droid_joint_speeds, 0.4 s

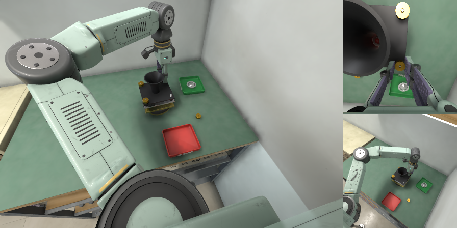R joints -33 112 91 89 68 89 -150, 754 -127 118, 0 0 -100, 100 8 0, 24. Torso joints 598. Base. Head -15 52. Camera 228 -20 521, 60 -16 -79, -26 -96 0

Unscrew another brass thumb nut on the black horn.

[0.00, -0.01, -0.01, 0.00, 0.01, 0.01, 0.09, 0.72, 0.000, 0.000, 0.000, 0.000, 0.00, 0.00]
